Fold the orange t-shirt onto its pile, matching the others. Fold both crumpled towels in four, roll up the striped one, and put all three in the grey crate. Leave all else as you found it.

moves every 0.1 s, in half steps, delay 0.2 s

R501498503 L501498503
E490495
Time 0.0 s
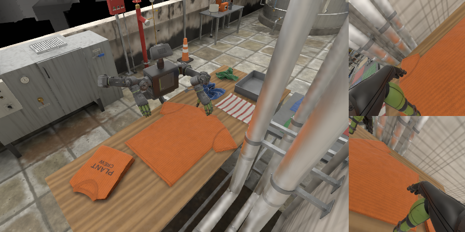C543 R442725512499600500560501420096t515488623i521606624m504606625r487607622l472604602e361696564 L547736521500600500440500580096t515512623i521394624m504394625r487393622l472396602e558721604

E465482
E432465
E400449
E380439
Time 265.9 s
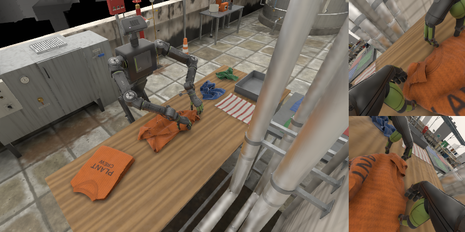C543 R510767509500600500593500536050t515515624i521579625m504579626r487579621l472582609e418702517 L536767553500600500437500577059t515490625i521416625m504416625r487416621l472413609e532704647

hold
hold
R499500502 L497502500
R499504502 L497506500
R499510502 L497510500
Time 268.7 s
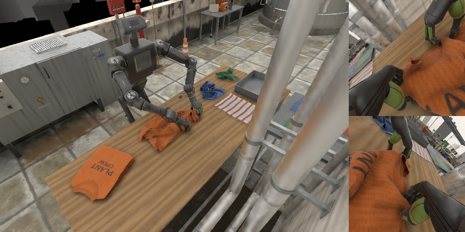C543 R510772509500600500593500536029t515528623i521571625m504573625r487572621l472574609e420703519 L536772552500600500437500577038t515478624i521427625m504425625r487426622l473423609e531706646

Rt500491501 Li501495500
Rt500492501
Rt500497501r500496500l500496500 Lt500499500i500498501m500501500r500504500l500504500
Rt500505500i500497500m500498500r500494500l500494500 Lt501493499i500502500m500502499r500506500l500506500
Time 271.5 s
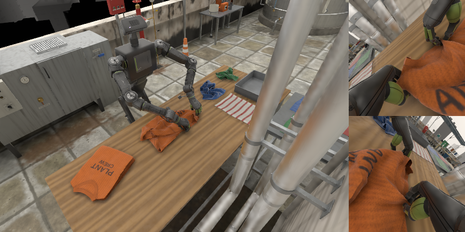C543 R510772509500600500593500536001t515544620i521560624m504561624r487559621l472561609e419704519 L535773551500600500437500577003t516456620i521437624m504438623r487439622l473437609e530707645

Rt503518491i499487495m501494498 Lt502482492i499515495m500505498r500502500l500502500
Rt503519491i499486495r500499500l500499500 L496502499i500516494m500506498
Ri500486495 L496502499t503481491r500502500l500501500
Rm500494498r500499500l500499500 Ll500501500
Ri500485495m500493498 L494502501m500506498
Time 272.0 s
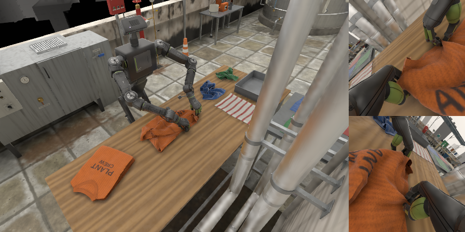C543 R510772509500600500593500536001t515545621i520561624m504560624r487558621l472560609e419704519 L535772551500600500437500577003t516456621i521438625m504439624r487442622l473440609e530707644

Rr500499500l500499500
R495502504 L496502499
Rt503520490i499484494m500493497r500499500l500499500 L496502499i498517495l500501500
R496502502
Li499517494m500507497r500501500
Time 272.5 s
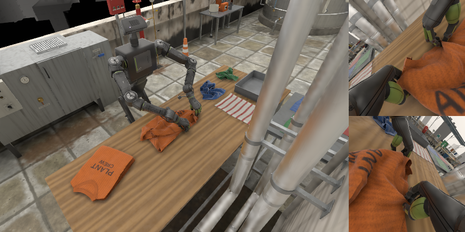C543 R509772509500600500593500536000t516545621i521560625m504560625r487556621l472558609e419704519 L534772550500600500437500577002t516456621i521438625m504439624r487443622l473441609e530707644

Lt503479490l500501500
Lr500501500
hold
Lm501507497
R496500502 L496500502
R496490502 L496490502
R496476502 L497476500
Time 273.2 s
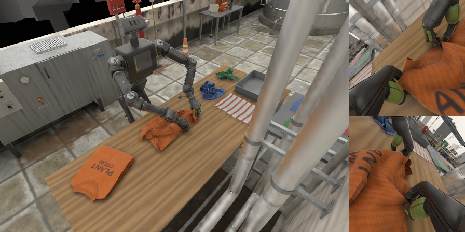C543 R509772509500600500593500536000t516545621i521560625m504560625r487556621l472558609e419704519 L534772550500600500437500577002t516456621i522439625m504439624r487444622l473442609e530707644

R497456500 L497456500i498518493
R499442502r500499500 L499442502
R498436503500502497500 L498436503500500497500e514468501
R498438503498504496500 L498436503498500496500
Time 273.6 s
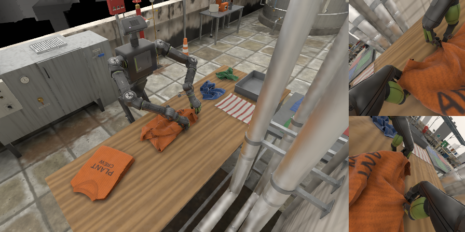C543 R509764509500600500593500536000t516545621i522560625m504560625r487556621l472558609e416700516 L534765550500600500437500577002t516456621i520439625m504439624r487444622l473442609e531704645

R496440502496506495500 L497438500497500498500
R496438502496506495500 L497440500495500496500
R493440503498506496500e483466483 L496440502496500495500
R490440503496506495500 L496438502496500495500
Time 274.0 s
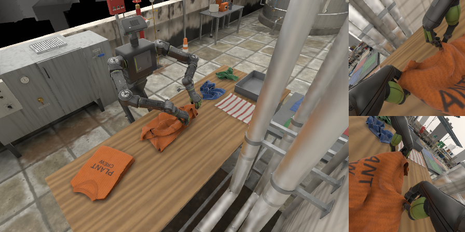C543 R509751509503600498595498532000t516545621i522560625m504560625r487555621l472558609e411694511 L534751550502600497437504577002t516456621i520438625m504439624r487444622l473442609e534698646

R490440503496506495500 L493438503495500496500
R490440503496506495500 L493438503495500496500
R488440503496506495500 L493440503496500495500e507474500
R488440503496506495500 L494440501495500494500e507472497
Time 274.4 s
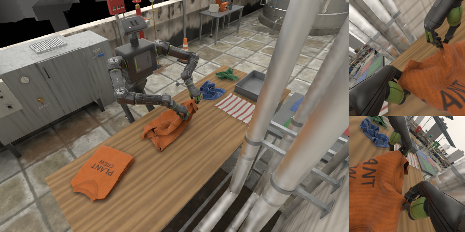C543 R507738510507600494596495528000t516545621i522560625m504560625r487555621l472558609e406687508 L533738550506600494437508577002t516456621i520438625m504439624r487444622l473442609e536694647

R488440503496506495500m501492497 L492442501495500496500
R485440504496506495500 L490440503495500496500
R484438505496506495500 L493438503496500495500
R482440504498508496500t503521490l500499500 L490440503496500495500
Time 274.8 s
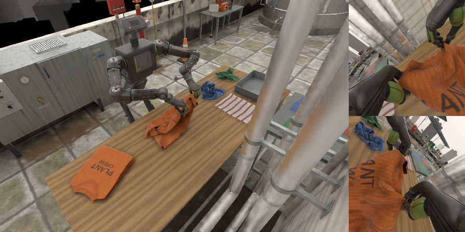C543 R505727510510599491597492524000t516545621i522560625m504560625r487555621l472558609e403683506 L532727550509599491437513577002t516456621i520438625m504439624r487444622l473442609e537689646

R482440504496508495500 L489440502495500496500
R480440503496506495500e482468494 L489442502495500496500
R480440503496506495500 L492440501496500495500
R479438505496506495500i498483494 L489440502496500495500e504470495
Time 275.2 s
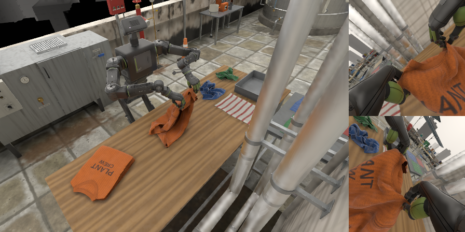C543 R501713510514598488598489519000t516545621i522561625m505560625r487555621l472557609e396675504 L530713550513598487438518576002t516456621i520438625m504439624r487444622l473442609e538684645

R478438506495506496500 L489440502494500495500
R478442506495506496500i499483494 L489442502495500496500
R482454504498504496500r500499500 L489454502497500498500
R486464502500504497500t503522489l500499500 L492466501498500496500
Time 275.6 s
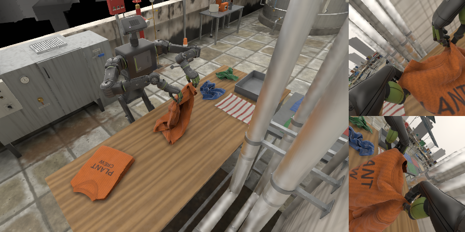C543 R497702511516597484598486515000t515545622i520560625m505560625r487555621l472557609e393670503 L529702550516597484438522575002t516456621i520438625m504439624r487444622l473442609e538679644

R493482503498502499500 L496480502
hold
R499498502i499483493m500491496
hold
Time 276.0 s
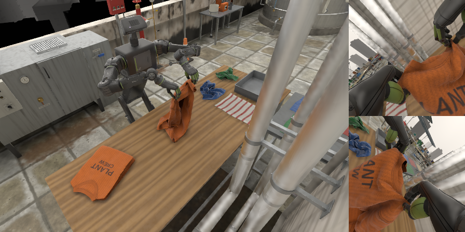C543 R495696511518597482598485513000t516545622i521560625m505560625r487554621l472556609e390667503 L527696550518597483439524575002t516456621i520438625m504439624r487444622l473442609e538675643

hold
hold
hold
hold
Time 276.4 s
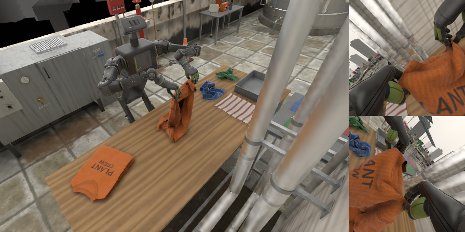C543 R495696511517597482598485513000t516545622i521560625m504560625r487554621l472556609e390667503 L527696550518597483439524575002t516456621i520438625m504439624r487444622l473442609e538676643

hold
hold
hold
hold
hold
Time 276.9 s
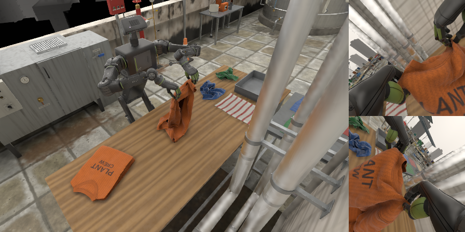C543 R495696511517597482598485513000t516545622i521560625m504560625r487554621l472556609e390667503 L527696550518597483439524575002t516456621i520438625m504439624r487444622l473442609e538676643

R498496503 L498496503
R496482505498502496500 L498482503497500498500
R494464505496506492500 L498464503492500494500
R490444507494508488500 L498444503490500490500
R487430511492510484500 L496430505488500489500e500470500
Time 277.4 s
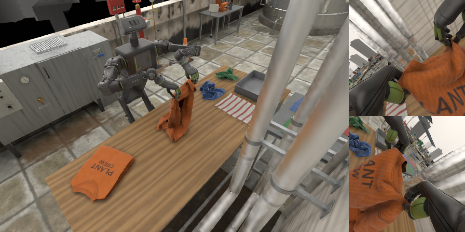C543 R495695511518597482598484513000t516545622i521560625m504560625r487554621l472556609e390667503 L527695550518597482439525575002t516456621i520438625m504439624r487444622l473442609e538675643

R487422511490510483500 L496422505487500488500e500464503
R487424511492510484500 L498422506486500485500
R489422509493510483500 L499424504486500485500
R491424509490512483500e492472504 L498426503487500488500
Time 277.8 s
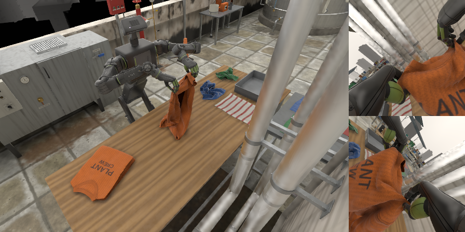C543 R493679512528592474596472506000t516545622i522560625m504560625r487554621l472556609e386661503 L527679550527592473442538572002t516456621i520438626m504439624r487444622l473442609e538667643

R490424507490512483500e494470505 L496424505487500488500
R490424507490510483500e496474505 L496424505487500488500
R491424506490510483500 L496424505488500486500
R493426507492512484500 L498424506486500485500
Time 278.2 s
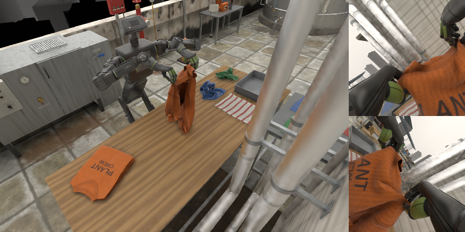C543 R491662513537586465592460501000t515545622i522560625m504560625r487554621l472556609e384656504 L528662551536586464446551567002t515455621i520438626m504439624r487444622l473442609e537661643

R494424505493512483500 L499426504485500487500
R495424504490510483500 L498426503487500488500
R496426502490508483500 L496424505487500488500e493470500
R494424501490506483500 L496424505487500488500e493470503
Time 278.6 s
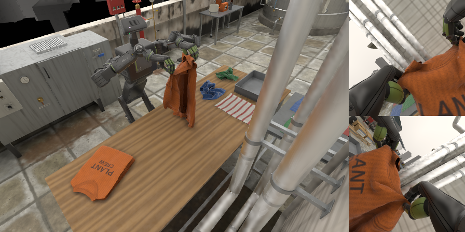C543 R490646513545578456586448496000t515545622i522560625m504560625r487554621l472556609e385650505 L528646551545578456452562562002t515455621i520438626m504439625r487444622l473442609e536656642

R493424503493504483500 L498424503487500488500e493472500
R495424504493504483500 L498426503486502485500
R496426502490504483500e506476509 L498426503486500485500
R496426499490506483500e503476510 L496424505487500488500
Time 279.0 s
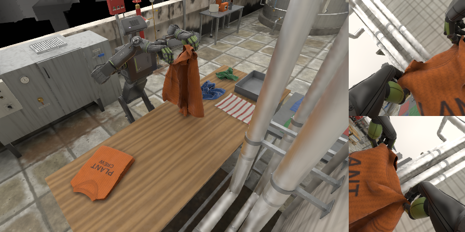C543 R490631513551570450579439496000t515545622i522560625m504560625r487554621l472556609e386647506 L528631551550570450457571556002t515455621i520438626m504439625r487444622l473442609e535650643

R494426501491506481500e506478509 L496424505487500488500
R493424503493504483500 L496424505487500488500
R495424504492504484500 L498426503487500488500
R496426502490506483500 L498426503485500487500
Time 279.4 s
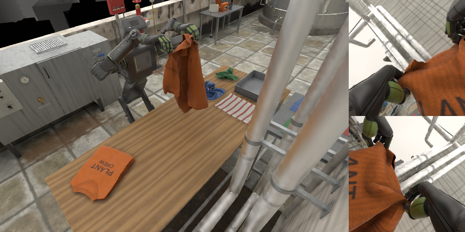C543 R490615513558559444570429497000t515545622i522560625m504560625r487554621l472556609e386642509 L528615551557560443465580549002t515455621i520438626m504439625r487444622l473442609e533645642

R496426502491506481500 L498424503485500487500
R494428501493504483500 L499428504487500488500e488476499
R496440502493504485500 L496440505490500490500
R496456502494504491500 L496458505491500491500
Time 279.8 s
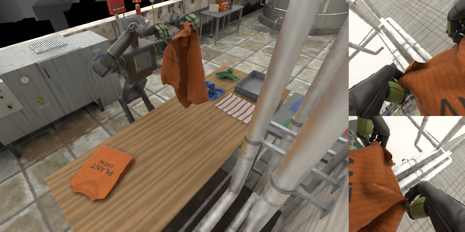C543 R489596512563547438559419499000t515545622i522560625m504560625r487554621l472556609e390636511 L528596551563547438474588540002t515455621i520438626m504439625r487444622l473442609e530639640

R496476502496502495500 L498476503
hold
hold
hold
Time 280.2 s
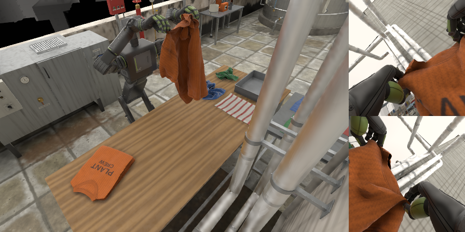C543 R489589512564541435554416501000t515545622i522560625m504560625r487554621l472556609e391635512 L528589551565541436478591536002t515455621i520438626m504439625r487444622l473442609e529637640

hold
hold
L496498505
L498498506
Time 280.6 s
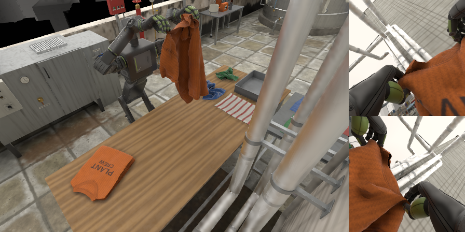C543 R489589512565541435554416501000t515545622i522560625m504560625r487554621l472556609e391635512 L528589551565541436478591535002t515455621i520438626m504439625r487444622l473442609e529637640

hold
R499498504
hold
R498498503
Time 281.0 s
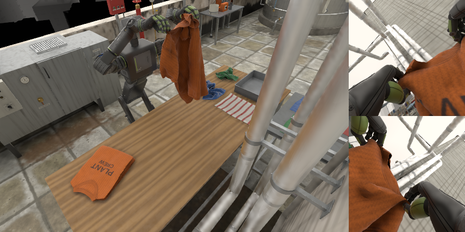C543 R489589512564541435554416501000t515545622i522560625m504560625r487554621l472556609e391635512 L528589551565541436478591535002t515455621i520438626m504439625r487444622l473442609e529637640

hold
hold
E504486
E512459
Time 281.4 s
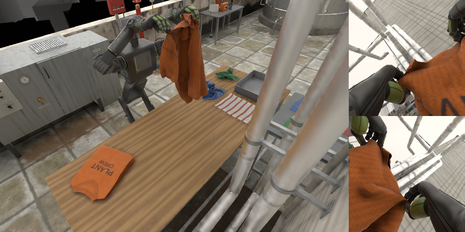C543 R489589512564541435554416501000t515545622i522560625m504560625r487554621l472556609e391635512 L528589551565541436478591535002t515455621i520438626m504439625r487444622l473442609e529637640

E521427
E527404
E527399
E523416
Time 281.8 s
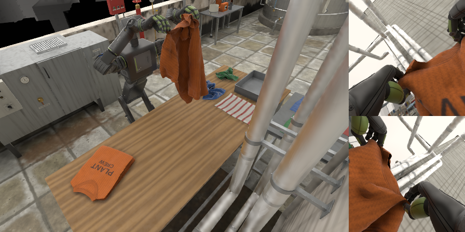C543 R489589512564541435554416501000t515545622i522560625m504560625r487554621l472556609e391635512 L528589551565541436478591535002t515455621i520438626m504439625r487444622l473442609e529637640

E514448
hold
hold
hold
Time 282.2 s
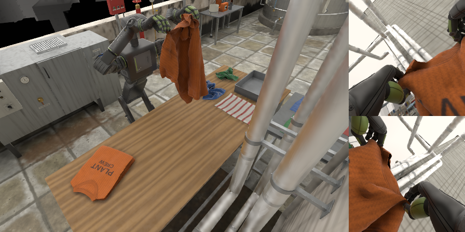C543 R489589512564541435554416501000t515545622i522560625m504560625r487554621l472556609e391635512 L528589551565541436478591535002t515455621i520438626m504439625r487444622l473442609e529637640

hold
hold
hold
L496512501
R499496504 L494528500
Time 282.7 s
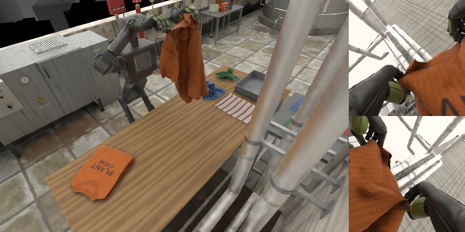C543 R489589512564541435554416501000t515545622i522560625m504560625r487554621l472556609e391635512 L528589551565541436478591535002t515455621i520438626m504439625r487444622l473442609e529637640

R501494504 L491548497
R501492504 L489558494
R500490506 L487562490
R499490504 L484560487e510526496
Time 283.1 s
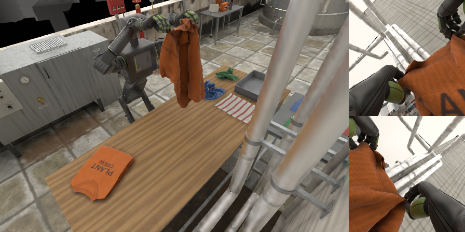C543 R489588513564541435554416501000t515545622i522560625m504560625r487554621l472556609e392634513 L526599550565541436478591535002t515455621i520438626m504439625r487444622l473442609e531642640

R499490504 L480558486e507522493
R500490506 L480556486500502500500
R500490506 L479554485499512501500
R500490506 L480550483497520503500
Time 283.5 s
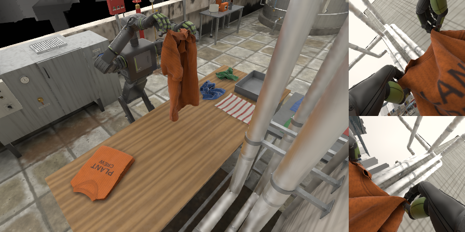C543 R489586513564541435554416501000t515545622i522560625m504560625r487554621l472556609e393633513 L523612547564540435478591535002t515455621i520438626m504439625r487444622l473442609e533648639

R500488506 L479548482496526504500
R500488506 L473548479494528503500e513546510
R500486506 L470546476494528503500e510544507
R499486504 L467546471494528503500e506548497
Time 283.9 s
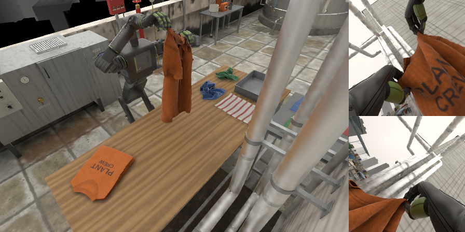C543 R490585514564541435554416501000t515545622i522560625m504560625r487554621l472556609e393632514 L518623541551540424483592536002t516455621i519438626m504439625r487444622l473442609e536658640

R499486504e500490506 L463544466494528503500e504546493
R499486504 L463540466494528503500
R499488504 L469530472494522503500
R499490504 L477520480497516503500
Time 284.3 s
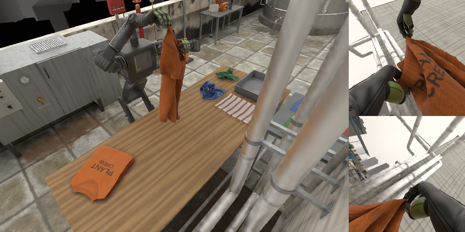C543 R490583514564541435554416501000t515545622i522560625m504560625r487554621l472556609e394630515 L511632535535538414488593536002t516455621i519437626m504439625r487444622l473442609e537665639

L487508490
hold
hold
hold
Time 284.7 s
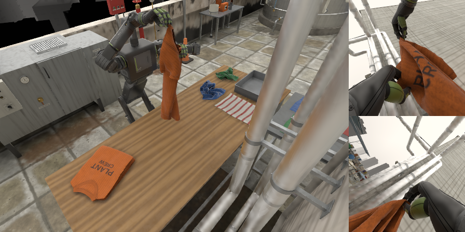C543 R491581514564541435554416501000t515545622i522560625m504560625r487554621l472556609e394629516 L507636530526537411490593535002t516455621i519437626m504439625r487444622l473442609e537670637

hold
Lt502482491i501519493m500507497
Lt501492496i501511496m500501499r500495501l499495501
Lt499514502i501495499m500490500r500484501l497485501
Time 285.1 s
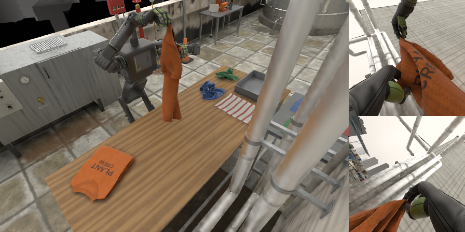C543 R490581514564541435554416501000t515545622i522560625m504560625r487554621l472556609e394629516 L507636530526537411489593535002t516455621i520437626m504439625r487444622l473442609e537670637

Lt498529504i500485500m500483501r500480500l500480500
Lt499531503i500483500m500485501r500487499l501487500
Li500487500m500491500r500491499l501490499
Lt500507500i500496500l501495499
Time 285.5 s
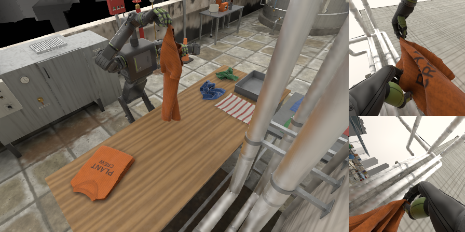C543 R490581514564541435554416501000t515545622i522560625m504560625r487554621l472556609e394629516 L507636530526537411490593535040t515479624i521424626m504424625r487425622l472423610e537670637

hold
Lt500499500i500501500
Li500501500
hold
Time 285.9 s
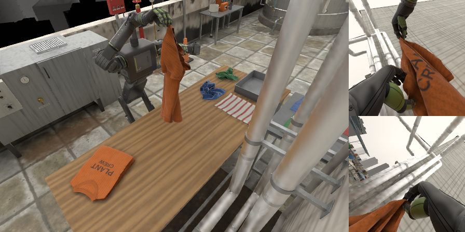C543 R490581514564541435554416501000t515545622i522560625m504560625r487554621l472556609e394629516 L507636530526537411490593535052t515487624i521420626m504420625r487421621l473418609e537671637

hold
hold
hold
L499498501
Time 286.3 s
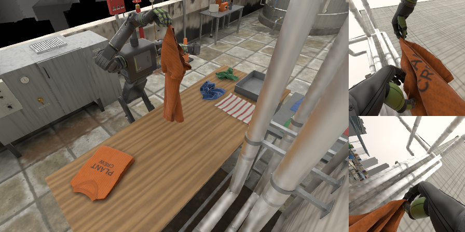C543 R490581514564541435554416501000t515545622i522560625m504560625r487554621l472556609e394629516 L507636530526537411490593535051t515486624i521421626m504420625r487421621l473418609e537671637

hold
hold
hold
hold
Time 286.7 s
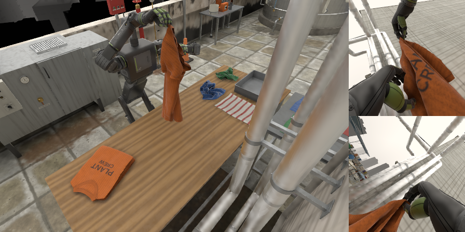C543 R491581514564541435554416501000t515545622i522560625m504560625r487554621l472556609e394629516 L507636530526537411490593535051t515486624i521421626m504420625r487421621l473418609e537671637

L499502516497502500500i500499500r500499500l500499500
L500508528t500502500i500498500m500498500r500497500l500497500
L502514544496502499500
L502518555496504499500t500504500i500497500m500497500r500497500l500497500
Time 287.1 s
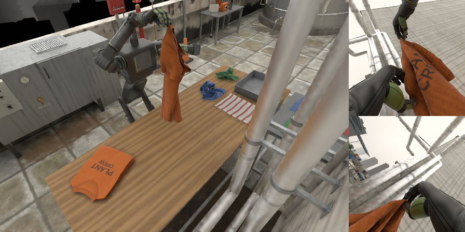C543 R490581514564541435554416501000t515545622i522560625m504560625r487554621l472556609e394629516 L507637533526536410490593534052t515486624i521420626m504420625r487419621l473417609e537672640

L503522559496506499500r500498500e509520565
L502522558496504499500t500503500i500497500m500497500r500497500l500498500
L502522558497504500500m500497500
L502520558497504500500t500503500i500497500m500496500r500497500
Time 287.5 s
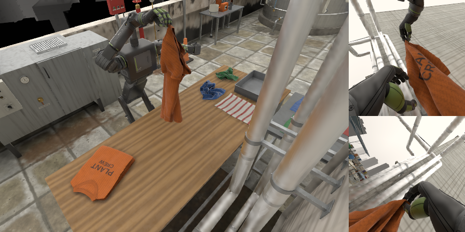C543 R491581514564541435554416501000t515545622i522560625m504560625r487554621l472556609e394629516 L508642543524533408492595532058t515490624i521417626m504417625r487417621l473414609e539676649

R497498500 L500520557496506499500l500499500
L500522557496506499500t500504500i500496500m500497500r500497500
L502522558496504499500
L502520555496504499500m500498500r500497500l500499500
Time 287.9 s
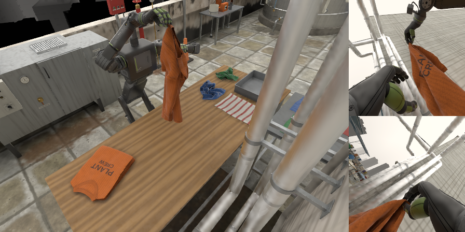C543 R491581514564541435554416501000t515545622i522560625m504560625r487554621l472556609e394629516 L508646556520530407494595529064t515493624i521414626m504413625r487413621l472412609e539681664

L500516545497504500500l500498500
L500510531497502500500l500497499
L499504516
hold
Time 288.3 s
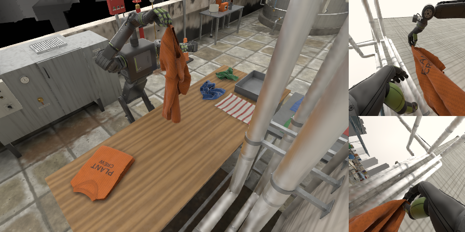C543 R491581515564541435554416501000t515545622i522560625m504560625r487554621l472556609e394629516 L509651567518527405495596526069t515495624i521411626m504411625r487410621l473410609e535684682

hold
hold
hold
hold
